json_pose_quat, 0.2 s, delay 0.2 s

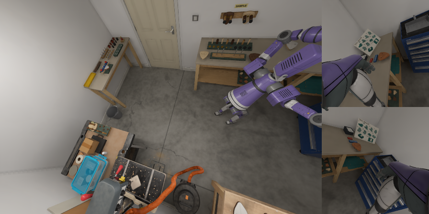R 349 -316 504, 0 0 -100, 100 0 0, 96, tips 15 -12 123, 21 106 124, 4 106 125, -13 107 122. L 487 31 525, 0 0 -100, -100 0 0, 96, tips 15 12 123, 21 -106 124, 4 -106 125, -13 -107 122. Base. Camera -927 -407 1553, -8 42 -90, 94 -28 -21
{"right": {"position": [0.349, -0.316, 0.504], "rotation": [0.000, -0.707, -0.707, 0.000], "gripper": 0.096, "thumb": [0.015, -0.012, 0.123], "index": [0.021, 0.106, 0.124], "middle": [0.004, 0.106, 0.125], "ring": [-0.013, 0.107, 0.122]}, "left": {"position": [0.487, 0.031, 0.525], "rotation": [0.000, -0.707, 0.707, 0.000], "gripper": 0.096, "thumb": [0.015, 0.012, 0.123], "index": [0.021, -0.106, 0.124], "middle": [0.004, -0.106, 0.125], "ring": [-0.013, -0.107, 0.122]}, "base": [0.000, 0.000, 0.000]}

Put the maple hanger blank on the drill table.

{"right": {"position": [0.348, -0.315, 0.504]}, "left": {"position": [0.487, 0.032, 0.525]}, "base": [0.079, -0.011, 0.006]}
